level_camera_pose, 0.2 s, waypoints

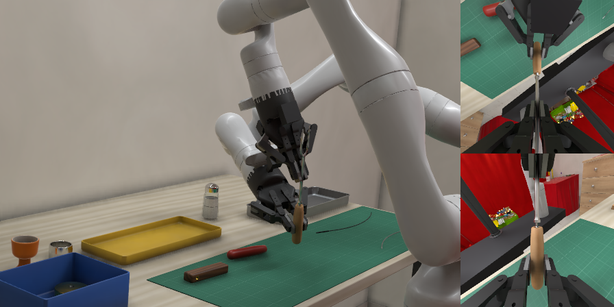R 157 404 1475, 42 40 -82, -91 25 -34, 18. L 148 284 1411, 39 90 -22, 87 -28 41, 5. Camera 501, 1 18 98, 100 -7 0
R539601619542540418409525466018 L537571603539590478587472541005

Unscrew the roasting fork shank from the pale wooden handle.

R539601618542540419410525465000 L535571602560580493561460568000
